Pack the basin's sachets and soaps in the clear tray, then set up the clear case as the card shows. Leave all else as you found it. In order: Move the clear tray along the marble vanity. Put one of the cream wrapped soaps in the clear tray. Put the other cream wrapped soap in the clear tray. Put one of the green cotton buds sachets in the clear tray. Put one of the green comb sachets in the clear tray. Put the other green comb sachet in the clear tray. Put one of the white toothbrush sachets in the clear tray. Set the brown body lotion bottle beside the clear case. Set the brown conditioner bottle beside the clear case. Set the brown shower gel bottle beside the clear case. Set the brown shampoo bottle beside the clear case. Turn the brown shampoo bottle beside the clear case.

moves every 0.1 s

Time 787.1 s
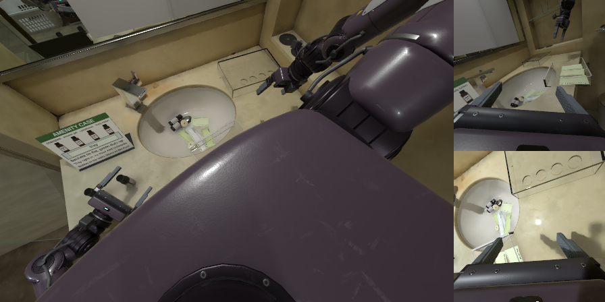C567 R545632368463590523591531528110e586504317 L425642285549507587580537452110e438614172 E455567

R500499499500500500460 L500499499500500500460
R497501500501497500460 L500497504500497501460
R491504501502493500460 L500493513499493501460
R486507502503489501500 L500489521499489501500
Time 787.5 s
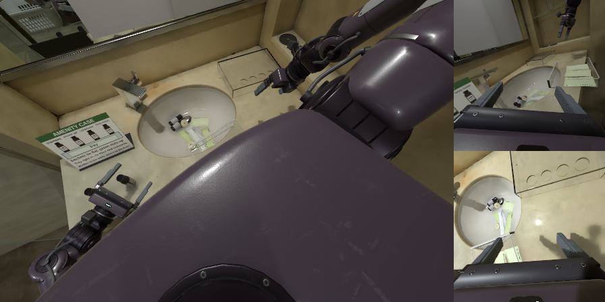C567 R542634369461590521589530535108e586505319 L425640290543509590582537458099e442615172 E455567

R482509503503485501500 L499486528498485503460
R479510504504483501460 L498484531498482503460
R478511502504483501464 L498483532498481503471
R477510500504482501500 L498484531496483504500
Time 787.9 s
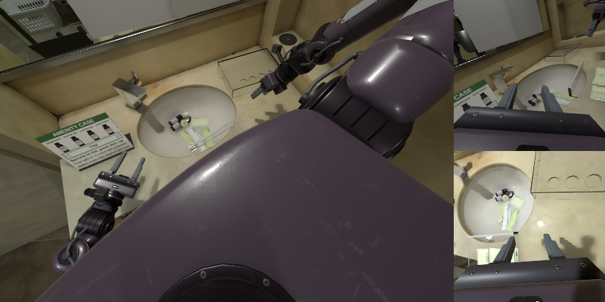C567 R532639371455588515576529558051e586512324 L424633304517514598589540479048e456619176 E455567

R476510498504482501500 L498486529492485504500
R476510496504482501500 L499488527489487505500
R476509494505482501500 L499490526486489506500
R477509492505482501500 L499490525485491506500
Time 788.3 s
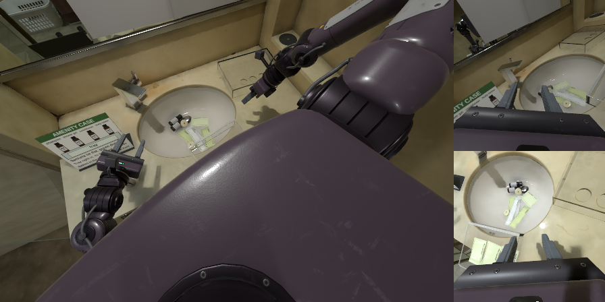C567 R522644369450586507556525579050e585520329 L423628317497532595588545487048e463621185 E455567

R478509490504482501500 L500490524485491506500
R478508488504482501500 L500490524485490506500
R478508487504482501500 L500491523486491506500e488502530
R479508486504482501500 L500492519487492505500e477501527
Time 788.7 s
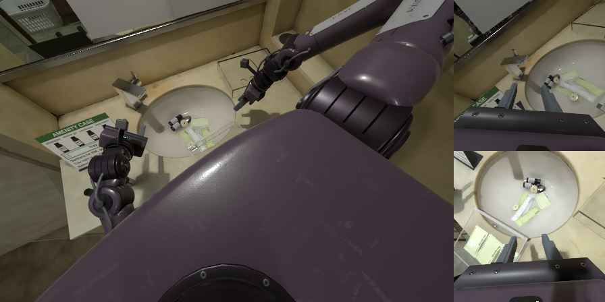C567 R512648364448585498531521593050e585529332 L423624328482551584586550489048e462622197 E455567

R479507484504482501500 L500494514489494504500e473499524
R479506483504482501500 L500496508490504514500
R480507483505482501500 L499497502489518530500
R481507482505482500500 L499499498488527539500
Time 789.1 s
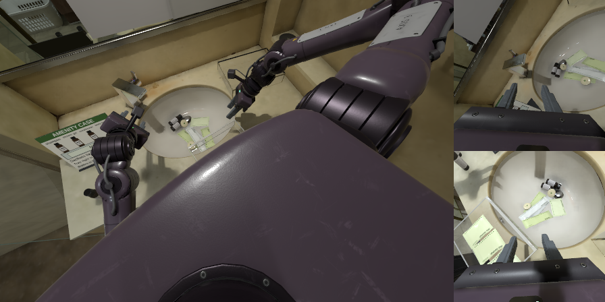C567 R504652358448585490506515599050e587541333 L423623331476557578570566473048e446621202 E455567

R482506482504482500500 L500500498488530541500e449487495
R483505482504482501500 L500499499488531541500
R483505481504482501500 L500499499487530541500e454480501
R482506480504482501500 L501500499487530541500
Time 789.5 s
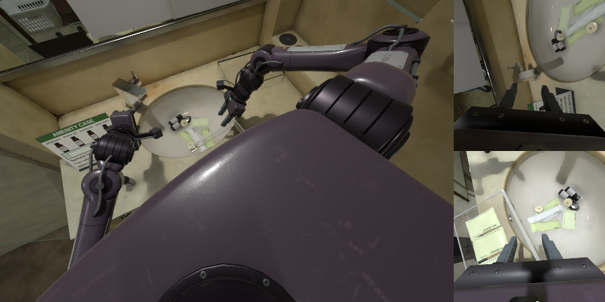C567 R495655350452585481475508597050e589564330 L423623331475557578488578439048e424613201 E455567

R481506481504482501500 L500500499487530540500
R483506482504482500500 L500499499487531540500e464473507
R484506482504483500500 L501499498488531541500
R486505484504485501500 L501499498488530541500
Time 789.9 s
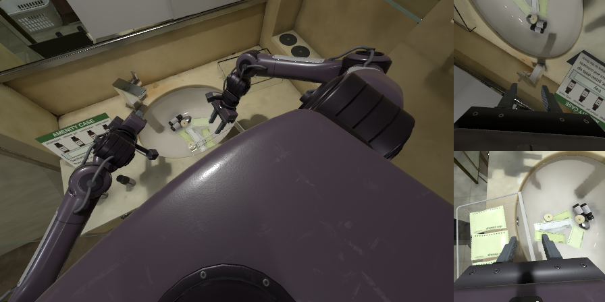C567 R487658342457586473450502587050e582576330 L424623331476557578421536450048e407601203 E455567

R489503486503488501500 L501499499487530541500
R493502491502492500500 L501499499487530541500
L500500498487530541500e478468512
R500499498 L500499498487530540500
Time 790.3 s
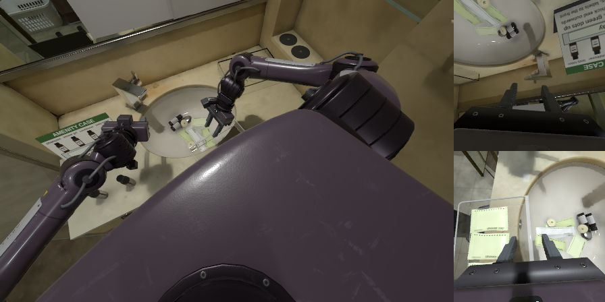C567 R485659339459587471442500581050e579580331 L424623331475557578405470492048e397587207 E455567

L500499499487530540500
L501499499488530541500
L500499498488530541500e488466515
L500499498487530541500
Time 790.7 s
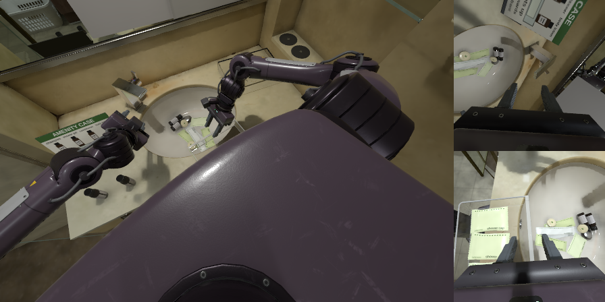C567 R485659339459587471442500581050e579580331 L423623331476557578448424539048e390573213 E455567

L501499499487530541500
L500500499491522530500
L500499498496509513500
L500499498
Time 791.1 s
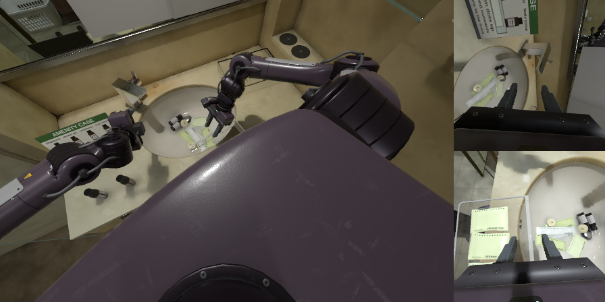C567 R485659339459587471442500582050e579580331 L424623331475557578490418557048e389563217 E455567

hold
hold
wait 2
R501499498 L501499497
hold
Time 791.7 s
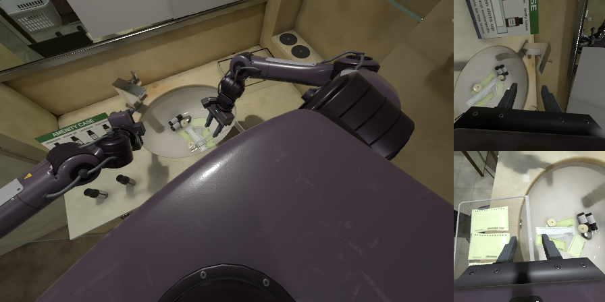C567 R485659339459587471442500582050e579579331 L424623331476557578489418557048e389564217 E455567

hold
hold
R500505498500500500484 L500499499
R499511498
R499515498
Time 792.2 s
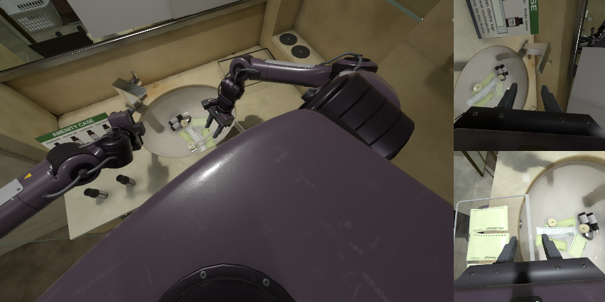C567 R484661339459587471442500582050e578581331 L424623331475557578489418557048e389564217 E455567

R499517498
R498518497 L500499498500501500500
R498518497500499500500
R499516498
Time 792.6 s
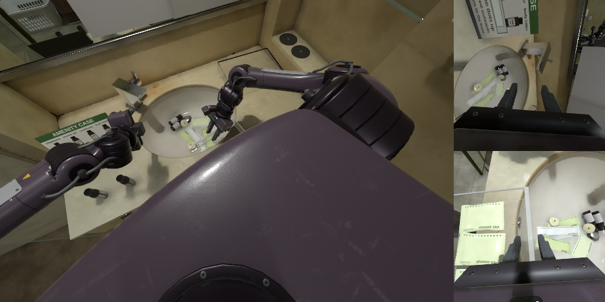C567 R484670338460587470441500581034e576585330 L424622331476557578490418557048e388563217 E455567

R499512499
R499506498
hold
R501499499
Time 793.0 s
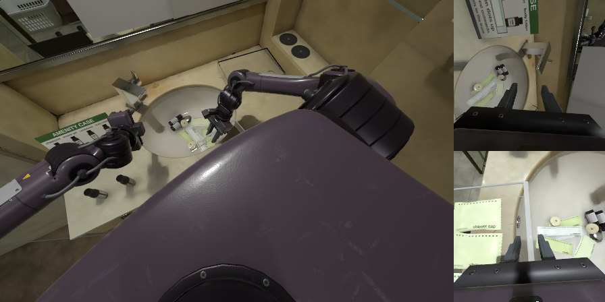C567 R483673338460587470441500581034e575587329 L424622331476557578490418557048e389563217 E455567

R501499499500500500466
hold
hold
hold
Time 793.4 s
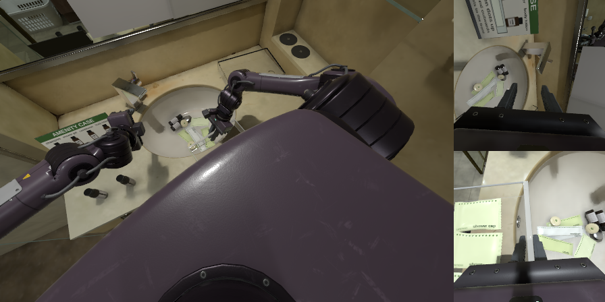C567 R484673338460587470441500581014e575587329 L424622331476557578490418557048e388563217 E455567

hold
hold
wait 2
R500494499500501500500
R499489500500503500500
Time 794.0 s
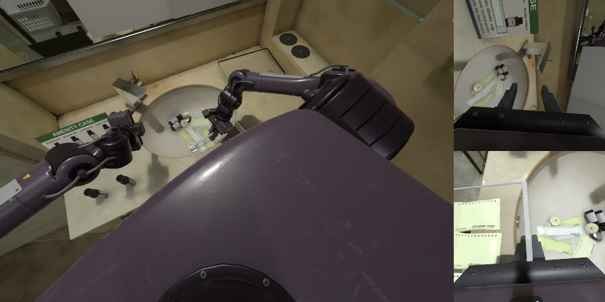C567 R484673338459587471442500581010e575586329 L424623331476557578490418557048e389563217 E455567

R498486501500507500500
R497487502499510499500
R496490504499514499500
R495494505499516500500
